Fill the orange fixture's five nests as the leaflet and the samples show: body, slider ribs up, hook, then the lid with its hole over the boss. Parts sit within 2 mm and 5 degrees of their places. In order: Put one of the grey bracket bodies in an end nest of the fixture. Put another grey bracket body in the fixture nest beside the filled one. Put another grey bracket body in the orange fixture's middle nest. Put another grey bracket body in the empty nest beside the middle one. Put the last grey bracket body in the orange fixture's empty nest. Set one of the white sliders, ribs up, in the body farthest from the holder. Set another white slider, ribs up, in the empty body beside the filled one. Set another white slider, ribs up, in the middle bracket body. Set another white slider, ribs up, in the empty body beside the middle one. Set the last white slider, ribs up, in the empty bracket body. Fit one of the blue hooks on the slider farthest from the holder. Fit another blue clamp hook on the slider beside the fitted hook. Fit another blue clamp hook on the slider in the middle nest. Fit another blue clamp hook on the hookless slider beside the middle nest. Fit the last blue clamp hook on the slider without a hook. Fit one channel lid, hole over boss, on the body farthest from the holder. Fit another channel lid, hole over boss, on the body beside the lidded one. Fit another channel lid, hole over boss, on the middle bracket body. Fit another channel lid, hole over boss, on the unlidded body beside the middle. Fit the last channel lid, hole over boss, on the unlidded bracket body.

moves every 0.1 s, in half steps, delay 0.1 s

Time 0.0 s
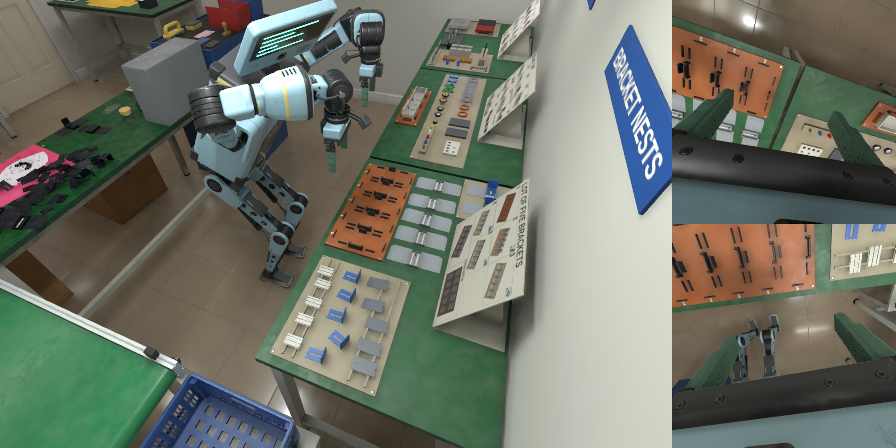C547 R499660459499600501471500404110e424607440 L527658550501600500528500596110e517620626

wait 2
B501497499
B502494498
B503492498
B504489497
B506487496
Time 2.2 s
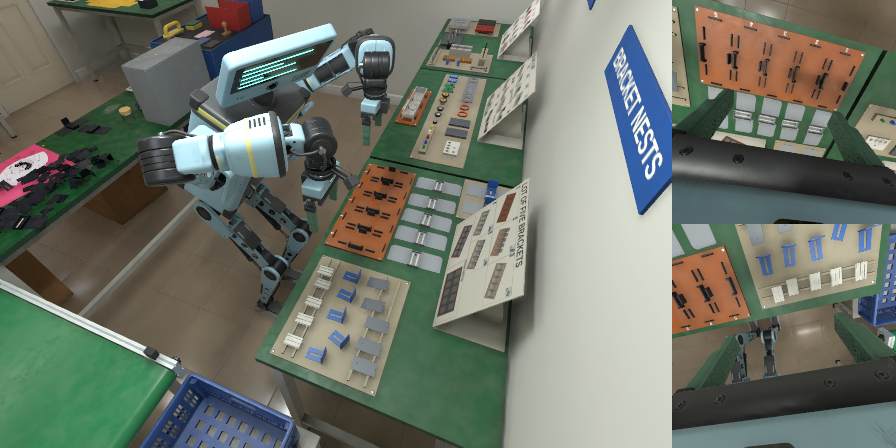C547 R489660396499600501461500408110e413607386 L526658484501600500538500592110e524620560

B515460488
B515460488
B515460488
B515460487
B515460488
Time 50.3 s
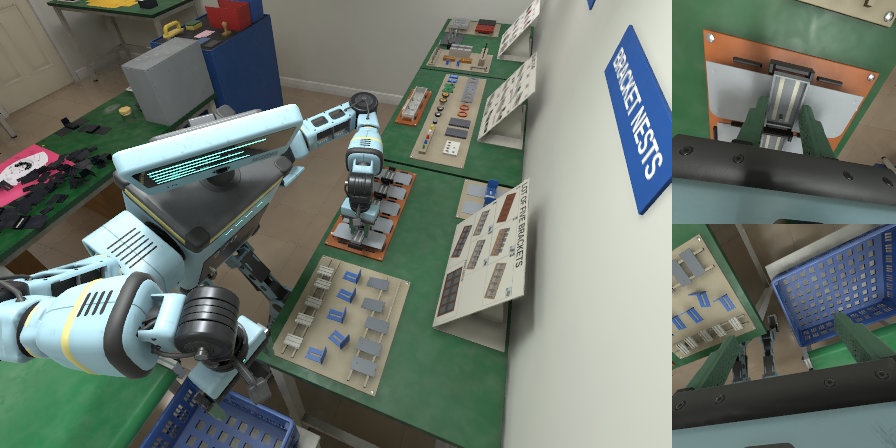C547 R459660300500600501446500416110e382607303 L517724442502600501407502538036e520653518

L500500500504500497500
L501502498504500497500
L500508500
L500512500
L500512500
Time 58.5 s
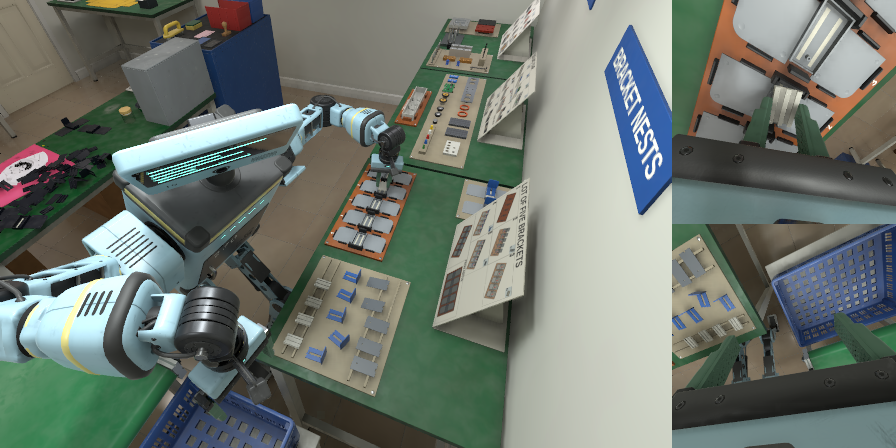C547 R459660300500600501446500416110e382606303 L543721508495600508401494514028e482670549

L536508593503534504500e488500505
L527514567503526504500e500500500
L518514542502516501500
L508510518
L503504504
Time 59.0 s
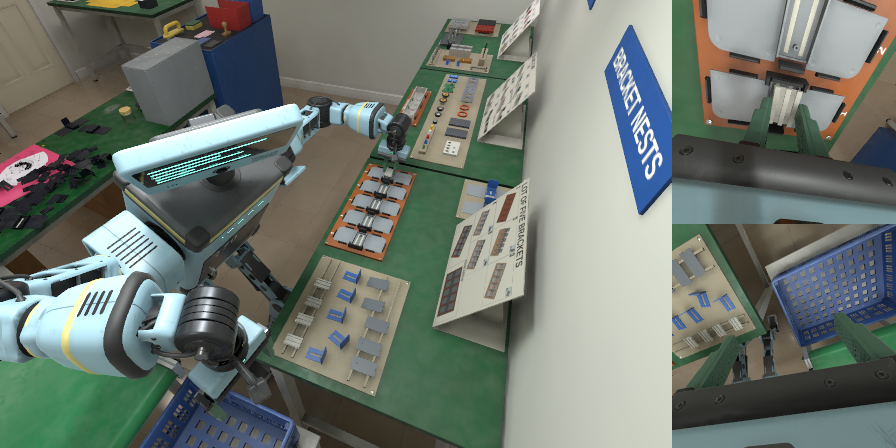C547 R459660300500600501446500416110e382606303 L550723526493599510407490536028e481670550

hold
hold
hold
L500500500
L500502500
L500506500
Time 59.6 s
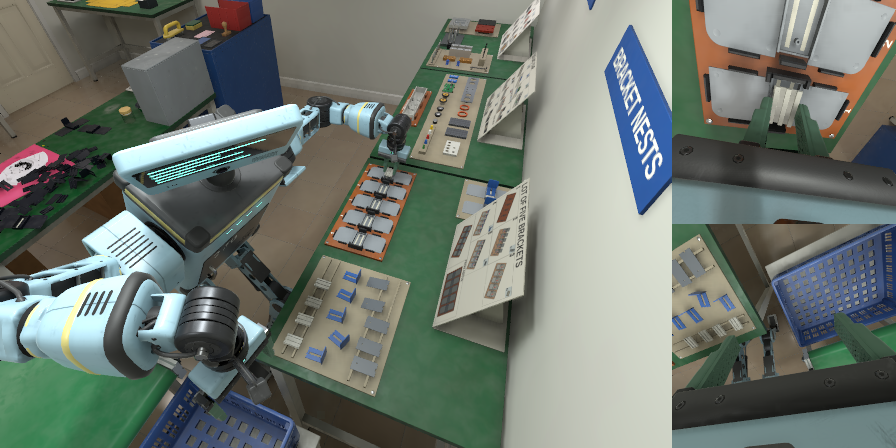C547 R459660300500600501446500416110e382606303 L550724527494599510407490536028e481670550

L500510500
L500512500502500501500
L500510500
L500508500
hold
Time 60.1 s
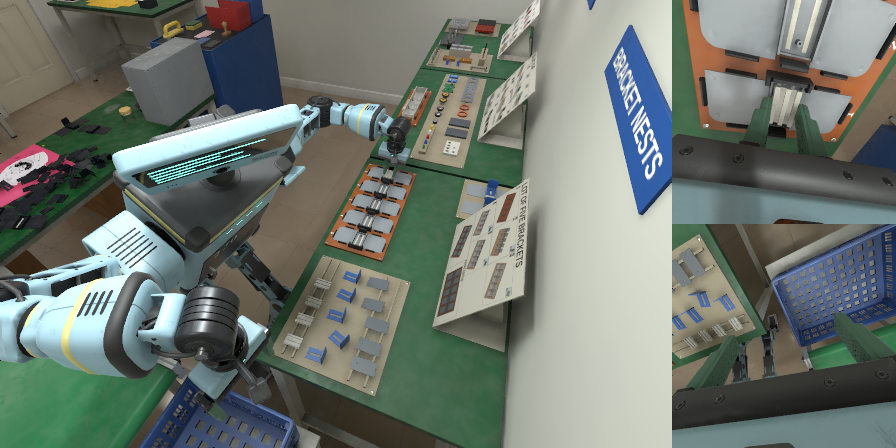C547 R459660300500600501446500416110e382606303 L550727527493599511407490536028e481670550

L501502498
L502502496496500498500
L501504498492500493500
L500504500489500492500
L497504501487500491500
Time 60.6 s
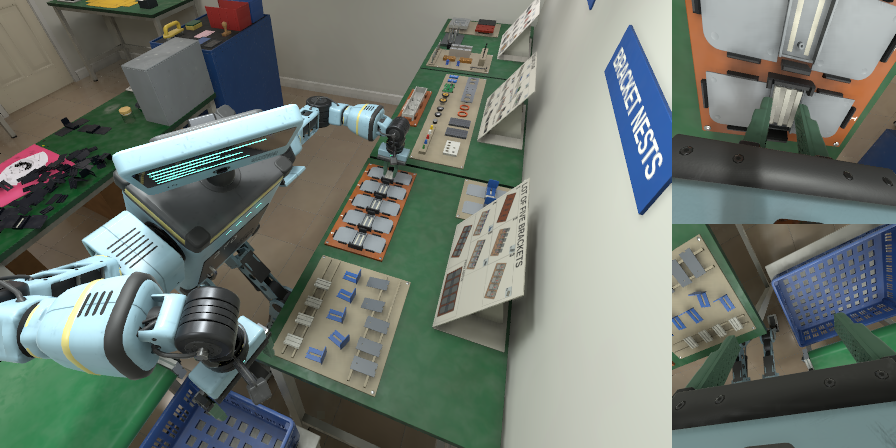C547 R459660300500600501446500416110e382606303 L550727526497600506407495537028e479671551

L498502499492500493500
L500500500
hold
hold
L500500500500500500508
hold
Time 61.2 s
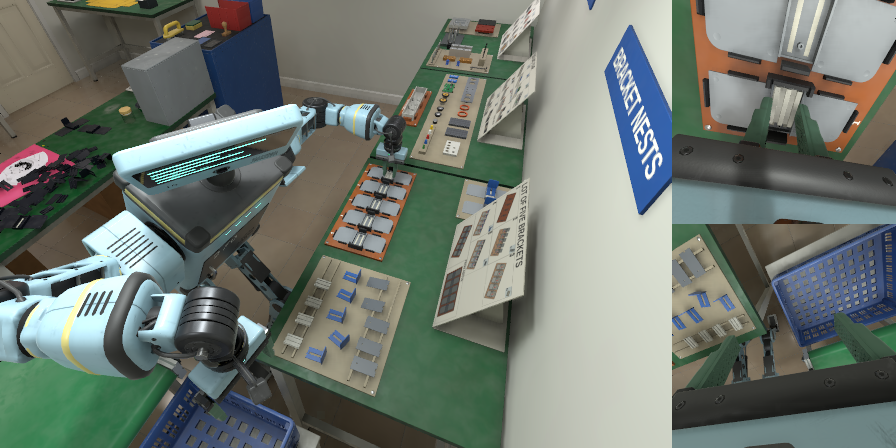C547 R459660300500600501446500416110e382606303 L550728526500600503407499537029e477672551

hold
hold
L497486496500498500500
L494472485500496500500e498508499
L481468455498486499500
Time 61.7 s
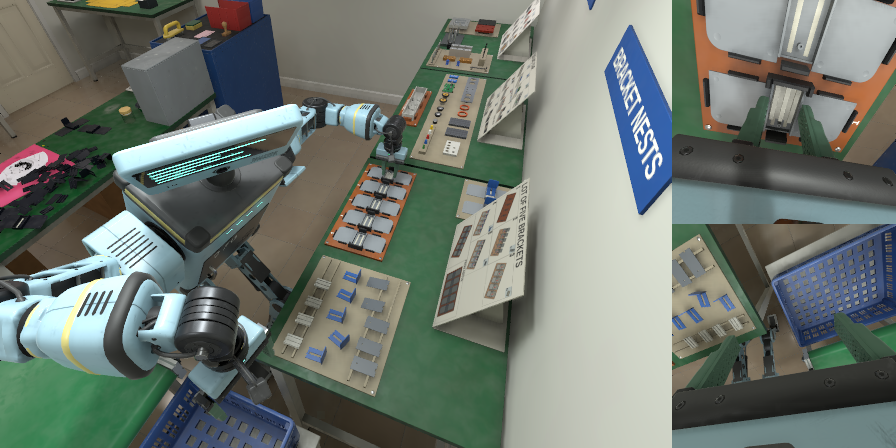C547 R459660300500600501446500416110e382606303 L550727526500600503407499536036e477672551

L468474425498474499510
L458486409499468502500e511496497
L456496401499468502500e520500493
L457500399499468502500
L457500399497466501500
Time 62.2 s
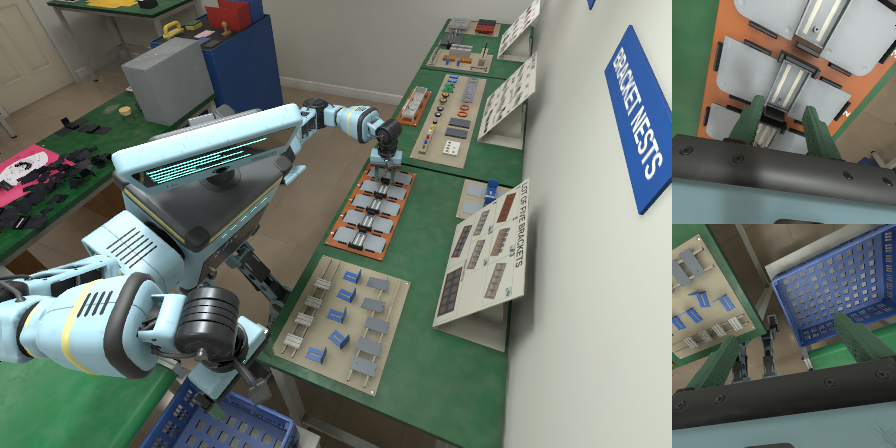C547 R459660300499600501446500416110e382606303 L541721504500600502401500512046e480672550

L454500400497466501500
L453500402499466502500
L453500402499466502500
L453500402499466502500
L453498402500464500500
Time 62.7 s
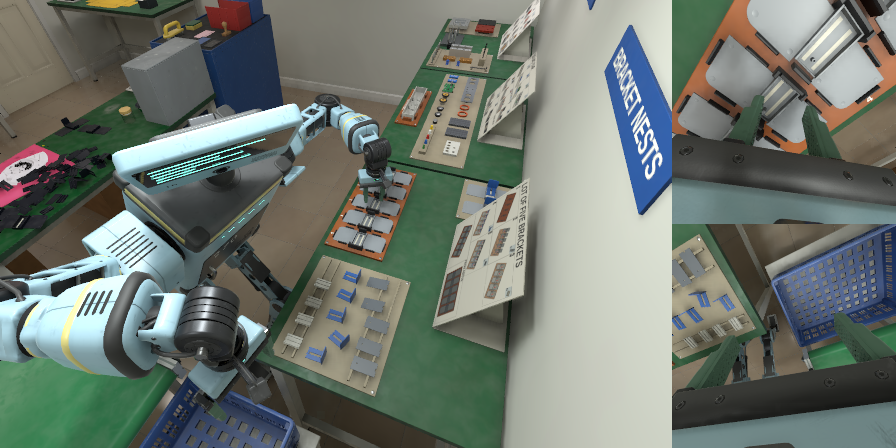C547 R459660300500600501446500416110e382606303 L529721477501600502402501481046e494664544

L453498402500464500500
Re500500500 L454500404499466502500e580460432
L454500404499466502500e582456420
L454498404500466500500e580452407
L451500405500466500500
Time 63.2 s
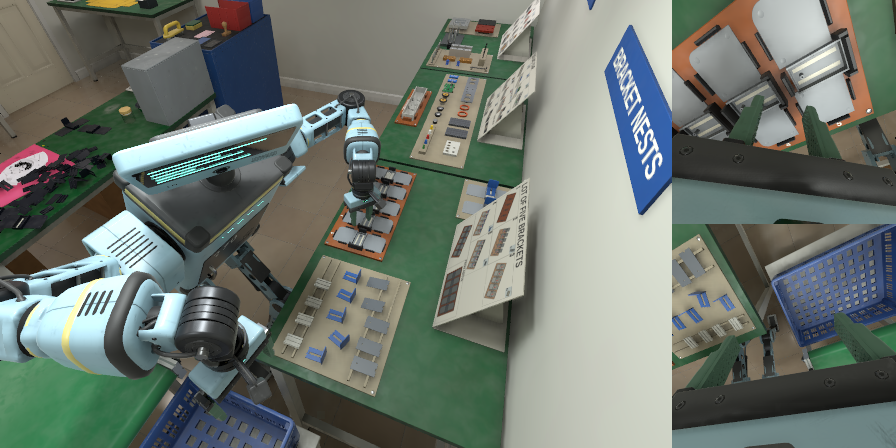C547 R459660300499600501446500416110e382606303 L516721450501600501413501451046e517653523

L451500405498464499500
L451500405498464499500
L453498406500466500500e545472372
L451500405499466502500
L449500406498466499500
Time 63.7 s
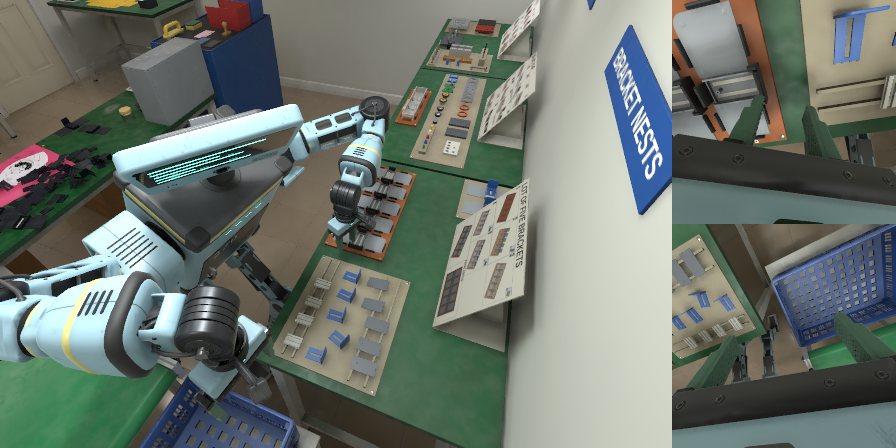C547 R459660300499600501446500416110e382607303 L504721426501600501431501428046e529647496

L448500408498466499500
L448502412500466500500e502492378
L449504418500468500500e493492387
L458506439498478499500
L473508462498486499500
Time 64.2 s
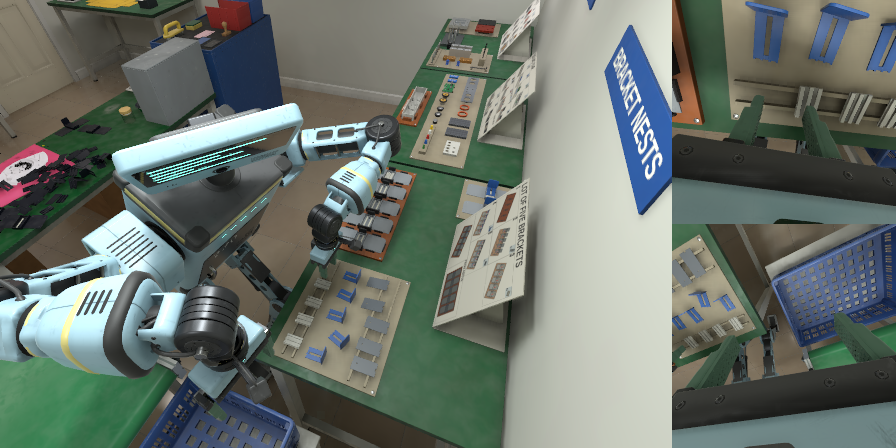C547 R459660300500600501446500416110e382606303 L489722401502600500456501410046e532644462

L489504483
L497502496499498502500
hold
hold
L501514498
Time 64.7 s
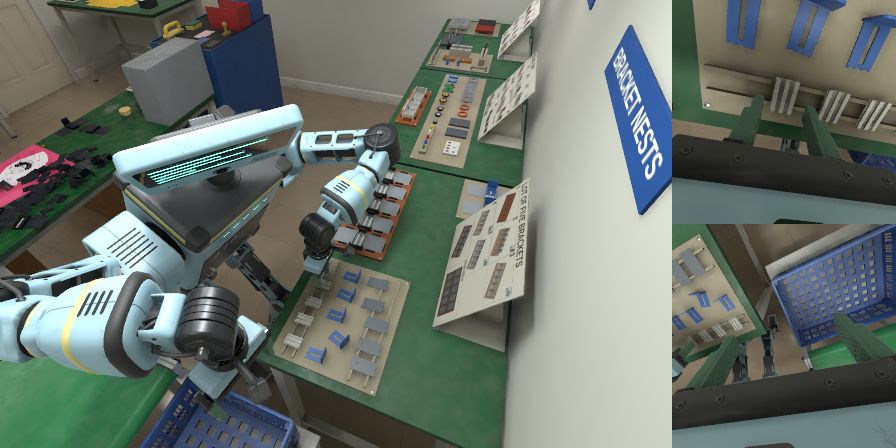C547 R459660300500600501446500416110e382607303 L485723396501600499462500407046e531645455

L501528498
L503530499
L502524501
L500516500
L500510500
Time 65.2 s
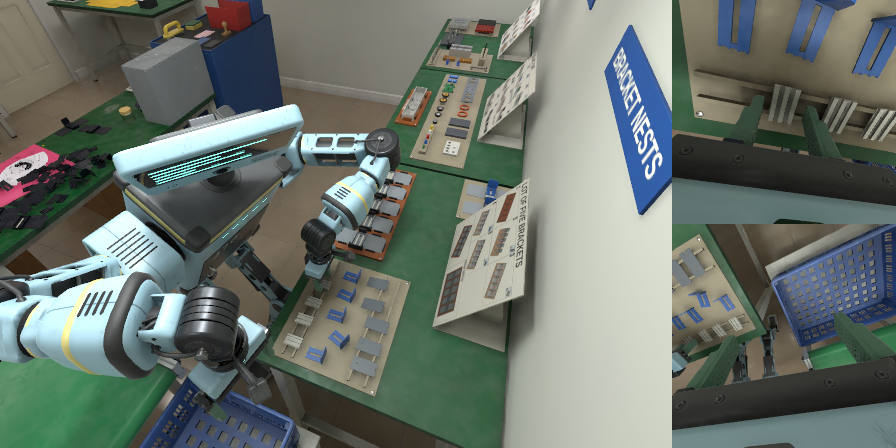C547 R459660300500600501446500416110e382607303 L486729396501600499462500408046e531649454

hold
hold
L500500500500500500479
hold
hold
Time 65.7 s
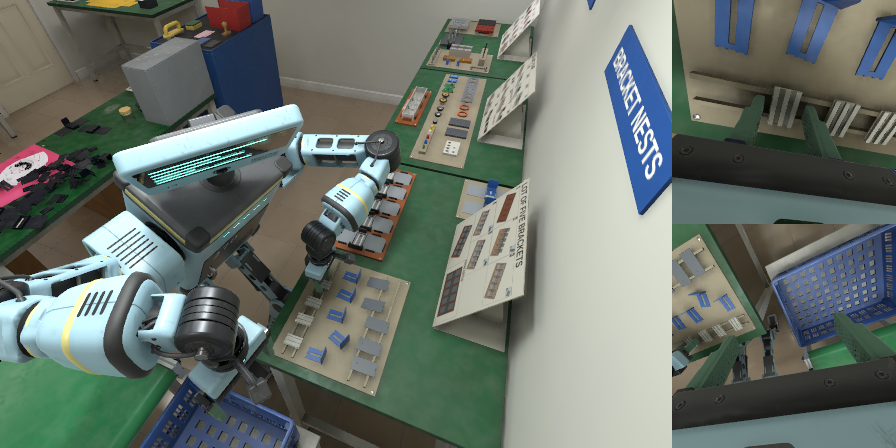C547 R459660300500600501446500416110e382607303 L486730396501600499462500408031e531650454

hold
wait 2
L501484503
L506470510500504500500
L522466535500516500500e505474550
L539470562502526501500e507476583
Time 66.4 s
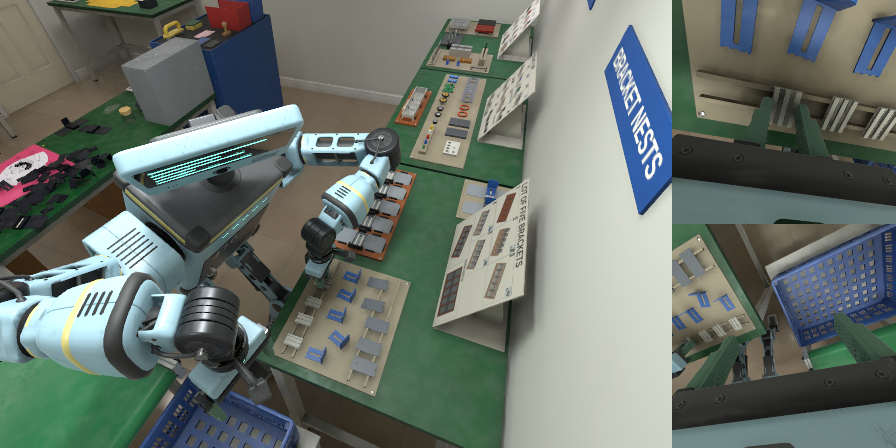C547 R459660300500600501446500416110e382606303 L487726398501600499459500409028e532647460

L549482577504532502500e507486604
L551492582503536504500
L552498585501538503500
L549498586501538503500
L549498586504538502500e476508615
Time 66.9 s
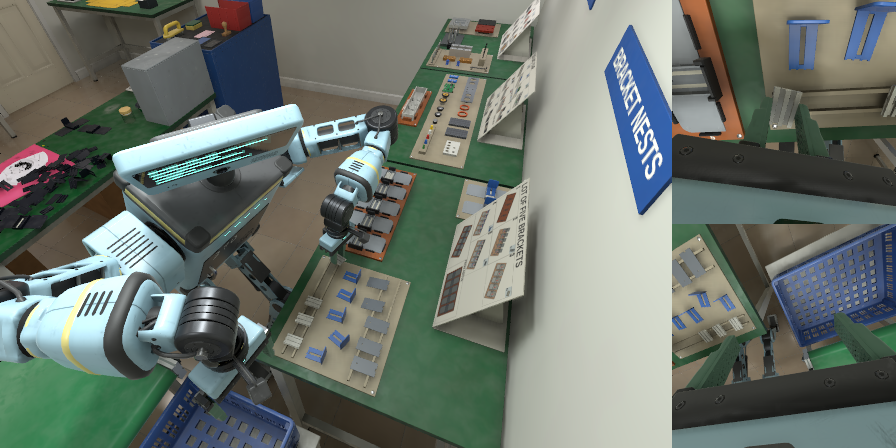C547 R459660300500600501446500416110e382607303 L499722417500600501435501424028e532646484

L549498586504538502500e468512610
L547498585501538503500e458518607
L547498585501538503500e451520607
L546500587501536503500e445526593
L546498587501538503500
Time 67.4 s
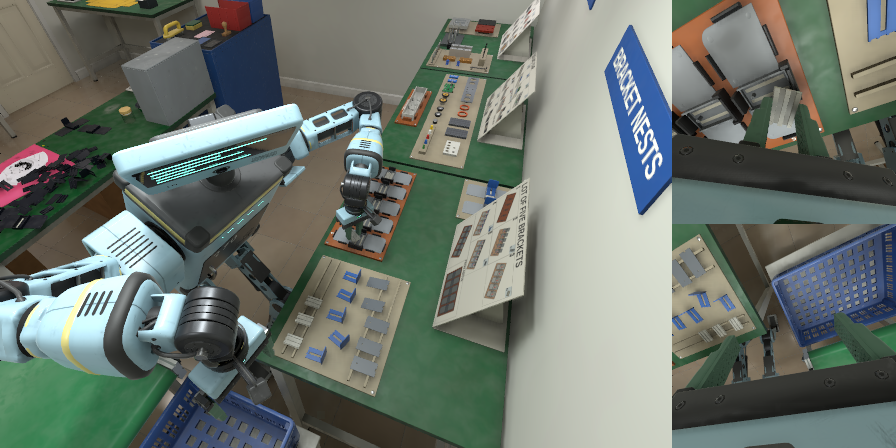C547 R459660300500600501446500416110e382607303 L514722443498600504411500454028e519652520

L546498587502538501500
L544500586502538501500
L545498588501538503500
L544498590501538503500
L543500589503538504500
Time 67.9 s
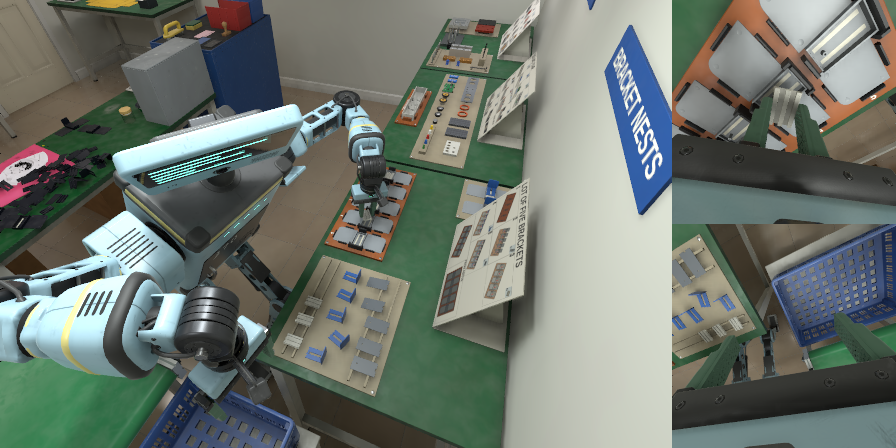C547 R459660300500600501446500416110e382607303 L525721466497600506401497483028e504660537

L543500589503538504500
L542500591501536503500
L541500593501536503500e453526524
L537504591501536503500e461526517
L535508583501534503500e471518512
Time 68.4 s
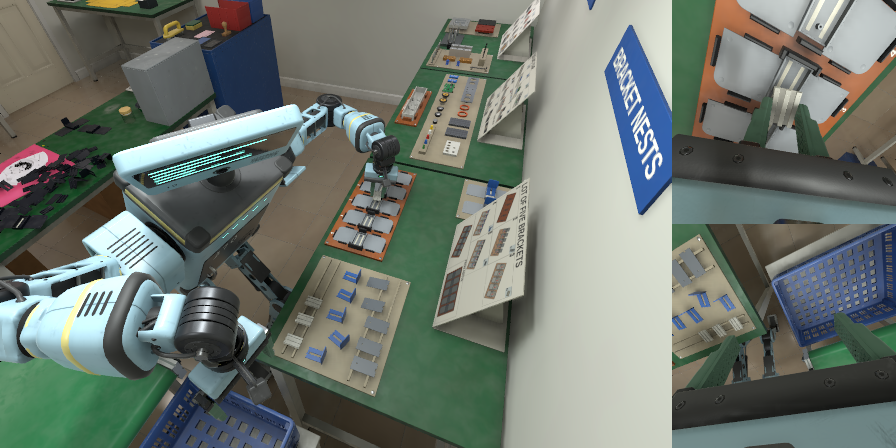C547 R459660300500600501446500416110e382607303 L536721491495600508402493517028e489668546

L526514562502526501500
L515516535502516501500
L508510515
hold
hold
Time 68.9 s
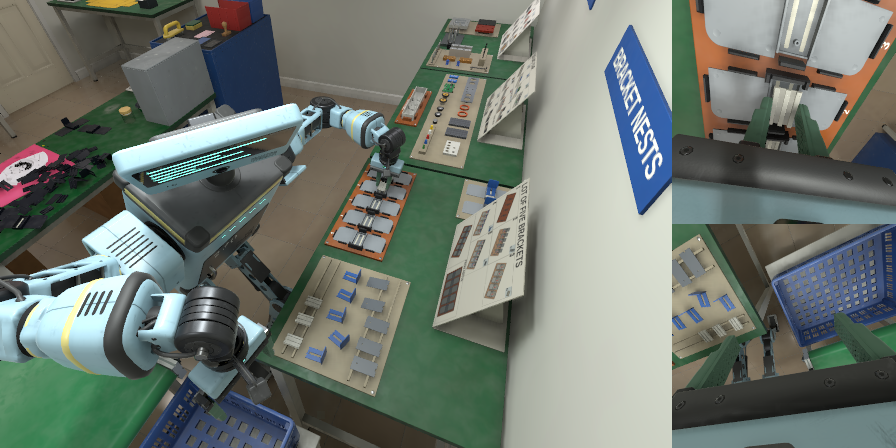C547 R459660300500600501446500416110e382606303 L542724505494599510407490536028e484670548

hold
hold
L500502500
L500506500
L500510500500502500500
L500510500
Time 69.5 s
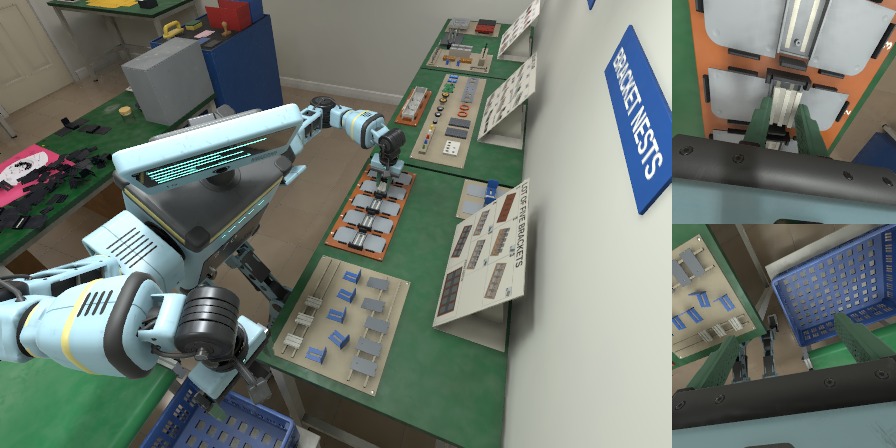C547 R459660300500600501446500416110e382606303 L542725505494599510407491536028e484670548

L498510499502500501500
L498510499
L500508500
hold
L501502498498500499500
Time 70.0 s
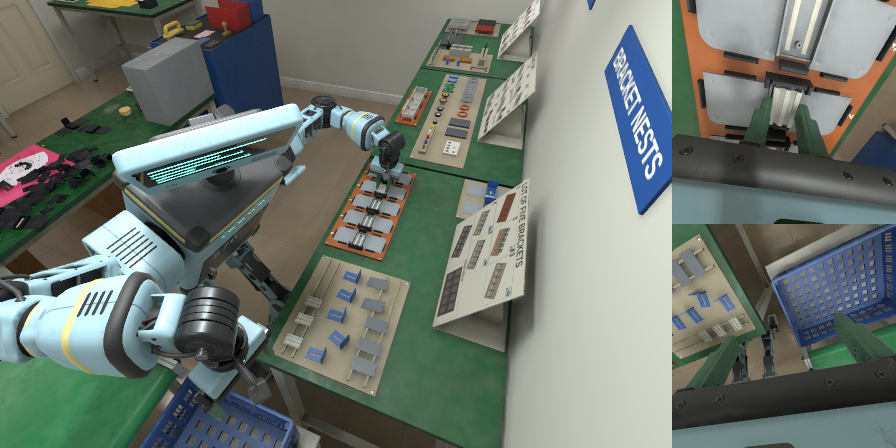C547 R459660300500600501446500416110e382606303 L542727505493599511407490536028e485670548

L502502496495500497500
L501504498490500493500
L500502500490500490500
L499502502490500490500
hold
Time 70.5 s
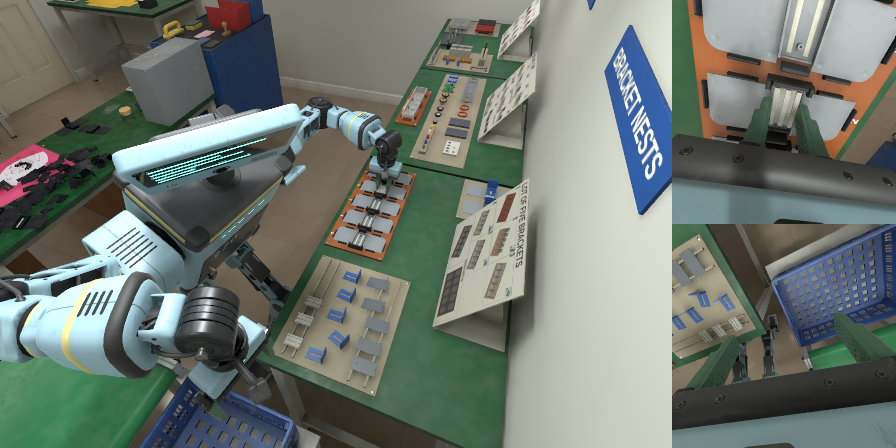C547 R459660300500600501446500416110e382606303 L542728505499600505407497537028e481671550

L500500500496500498500
hold
hold
L500500500500500500508
hold
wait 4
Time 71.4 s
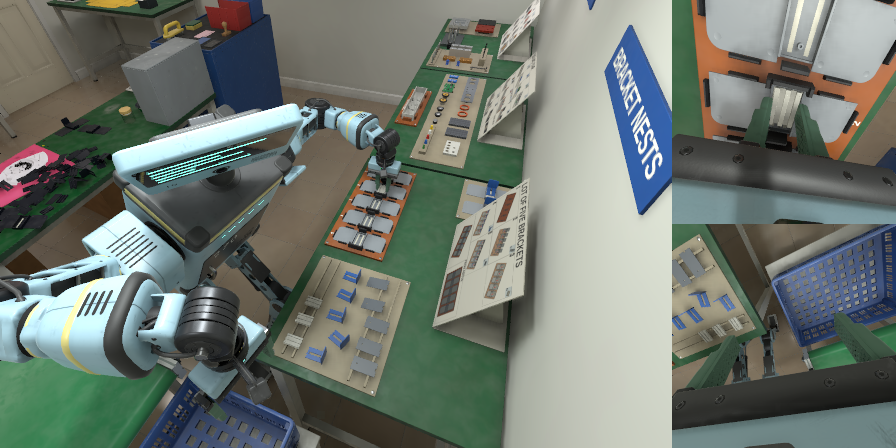C547 R459660300500600501446500416110e382606303 L542728505501600502407500537028e479672550

hold
hold
L497486494e501508498
L493470483500496500500
L480468453500484500500
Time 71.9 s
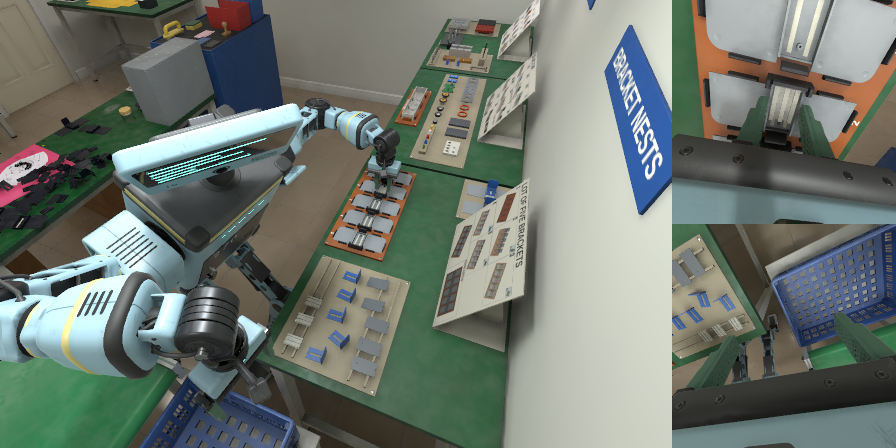C547 R459660300500600501446500416110e382606303 L542727505501600502407500537036e479673550

L468476421499472502510
L459486403499466502500
L455496398499464502500e554478477
L454500396500462500500e565474469
L453498397500462500500
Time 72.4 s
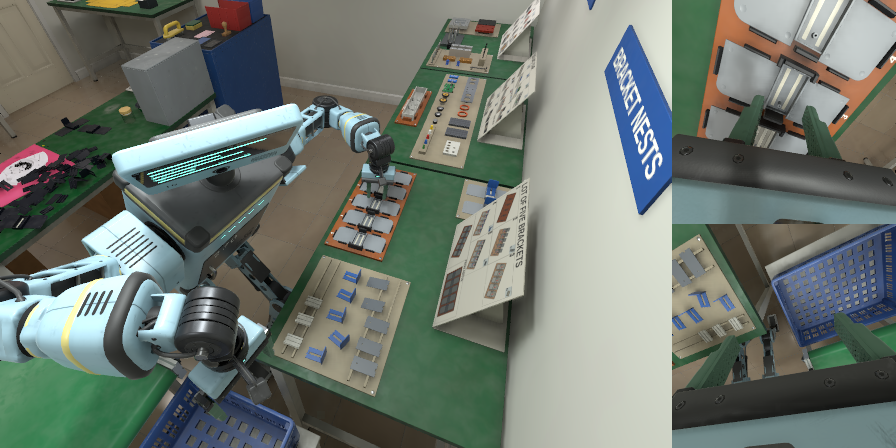C547 R459660300500600501446500416110e382606303 L533722484501600502401500513046e488668547

L452500399499462502500
L451500398499462502500
L451500398499462502500e583450422
L452498399499462502500e583448411
L452498399500462500500e580450400
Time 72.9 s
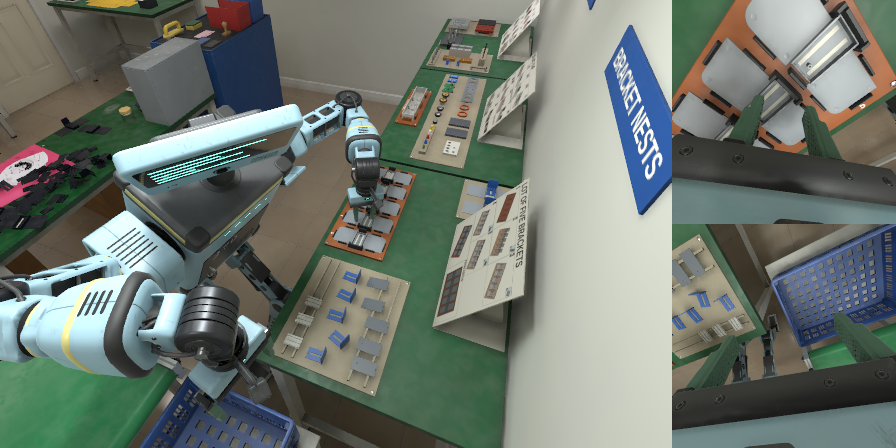C547 R459660300500600501446500416110e382606303 L520722456501600502402501479046e510657531

L450500400500464500500e573460387
L449500402498464499500e561466376
L452500401498462499500e550468375
L449500402500462500500e540478364
L447498401500462500500e528482365
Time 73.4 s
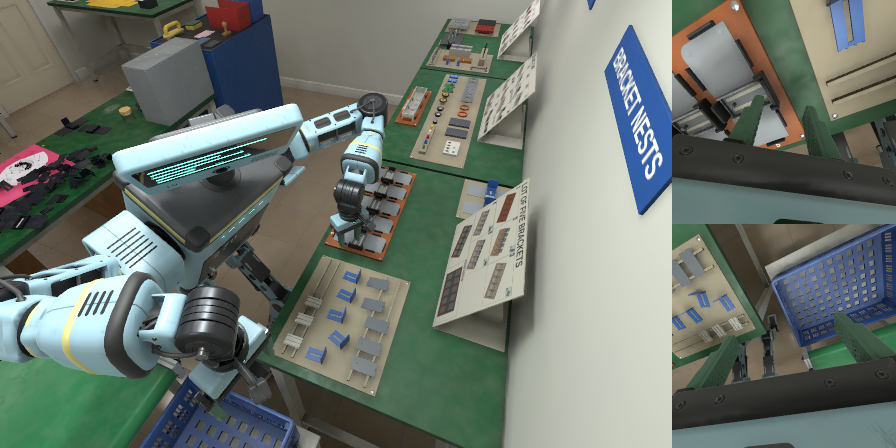C547 R459660300499600501446500416110e382607303 L507722428501600501415502447046e528646499

L449500402498464499500e514486366
L448500403498464499500e504494372
L446498402497462501500e493494378
L444500401497462501500e484496380
L445502404498464499500e476502385
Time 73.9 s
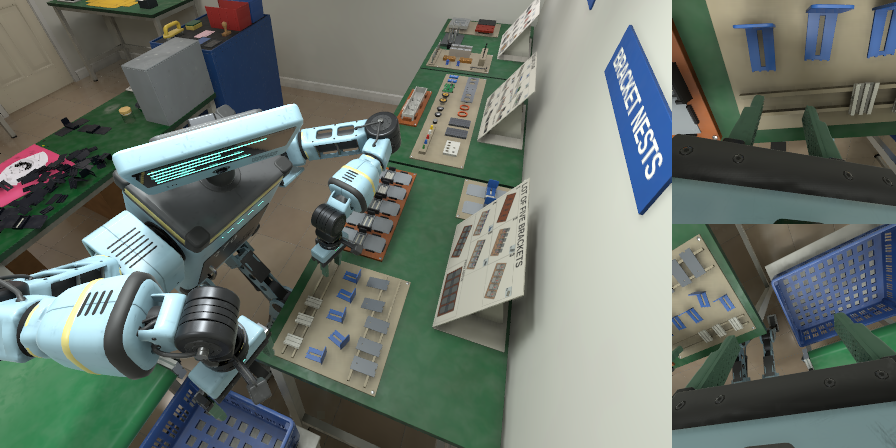C547 R459660300500600501446500416110e382606303 L491721401501600500438501421046e531643463

L446504411500466500500e472506396
L460506435500476500500e475504425
L476508457498484499500
L490506481
L498502495
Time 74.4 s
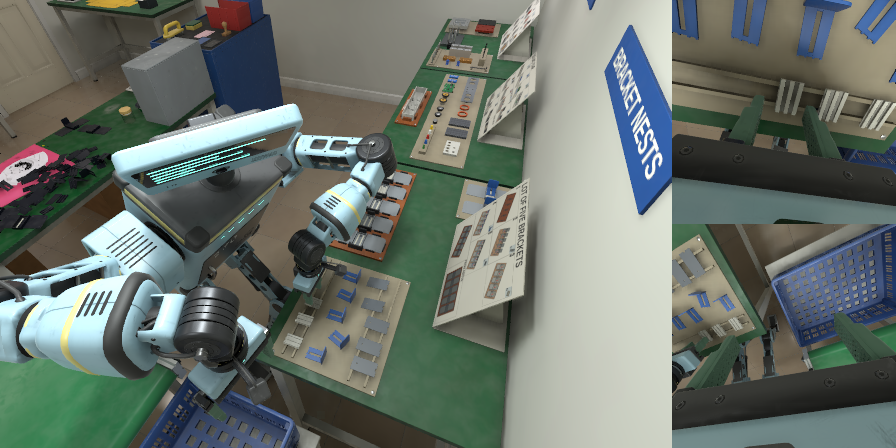C547 R459660300500600501446500416110e382606303 L479723380501600500462500408046e525644438

L500500500
hold
L500502500
L502514501
L502528501500498500500
L500530500
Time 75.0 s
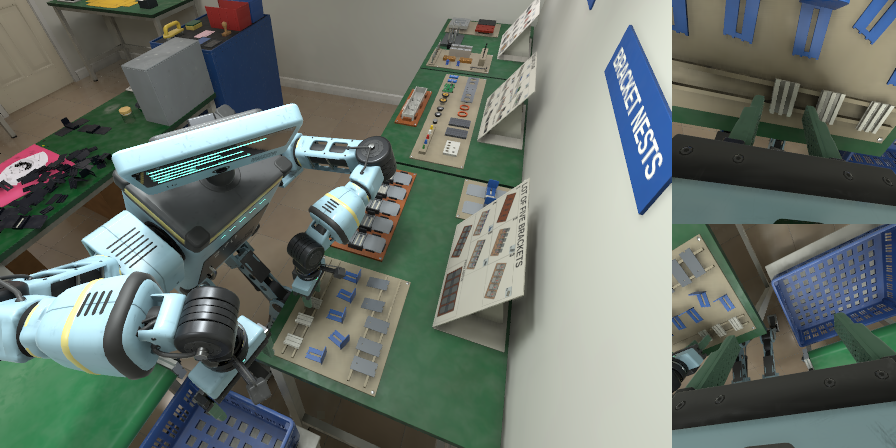C547 R459660300500600501446500416110e382606303 L479726380501600499462500407046e525645438

L501524498
L500516500
L500510500
hold
hold
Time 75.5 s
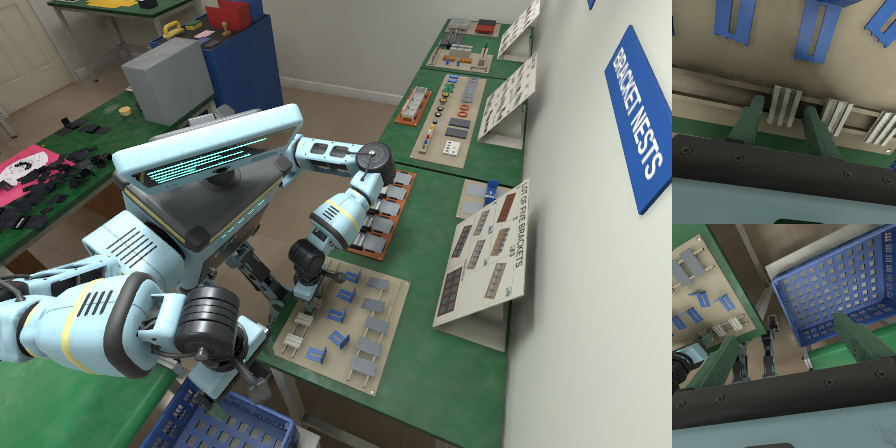C547 R459660300500600501446500416110e382606303 L479730380501600499463500407046e525648437

L500500500500500500479
hold
hold
hold
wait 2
L501484503500502500500
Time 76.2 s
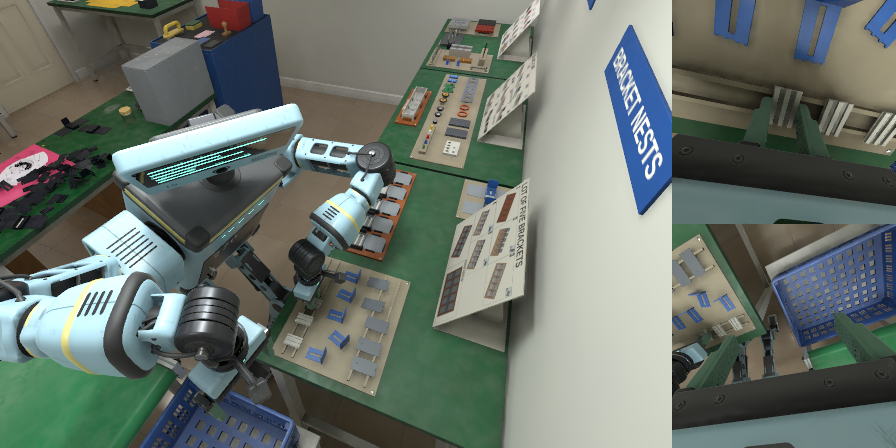C547 R459660300500600501446500416110e382606303 L479730380501600499463500407028e525648437

L506470510500506500500
L523464533502516501500
L538470559502526501500
L548482574501534503500e525484589
L550494580503536504500
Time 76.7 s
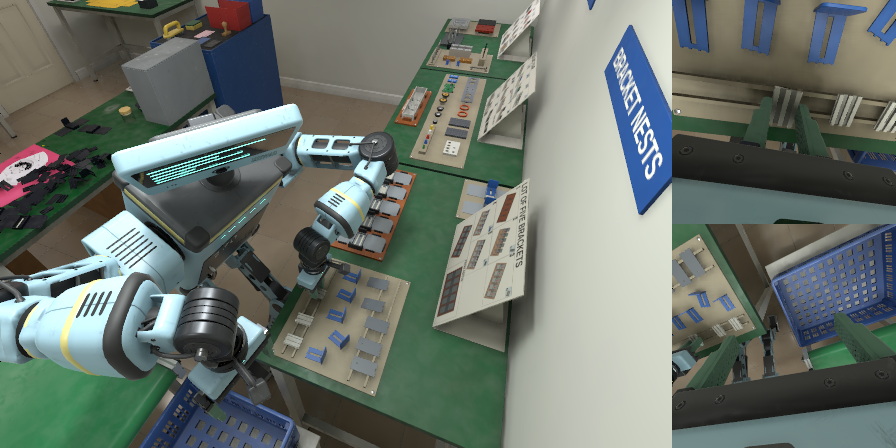C547 R459660300500600501446500416110e382606303 L485723389501600500449500414028e529643452

L549498581503536504500
L549498581503538504500
L549498581504538502500
L546498582502536501500e498504604
L546498582501536503500e490504606
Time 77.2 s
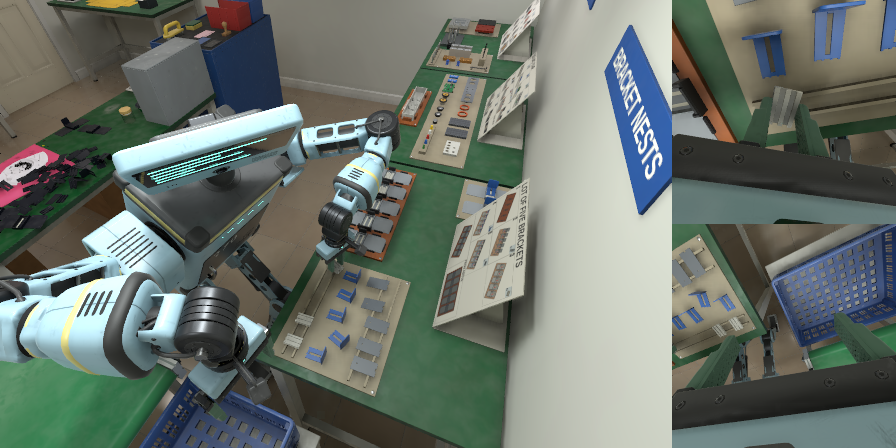C547 R459660300500600501446500416110e382606303 L498722409499600502425501434028e532645474

L546498582501538503500e482506604
L544498583503538504500
L544498583503538504500
L544498583501538503500
L541500584501538503500
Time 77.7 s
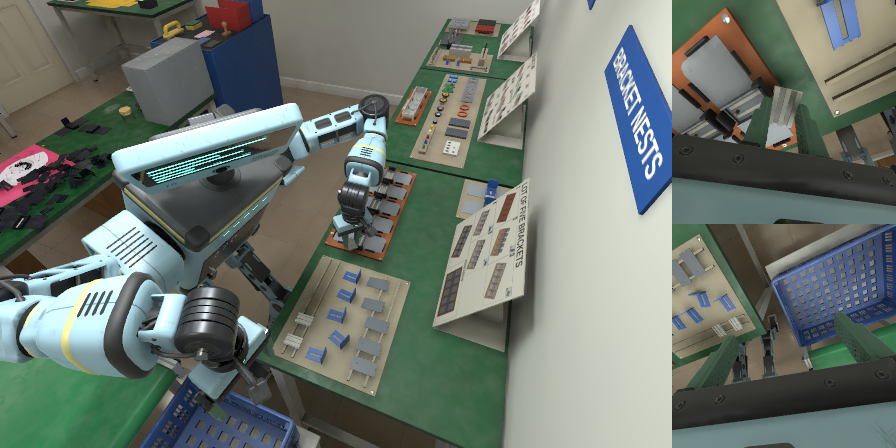C547 R459660300500600501446500416110e382606303 L512721434497600505406499467028e525649509

L539500583501538503500
L541498584501538503500
L541498584501538503500
L541500584501538503500
L540500586501538503500
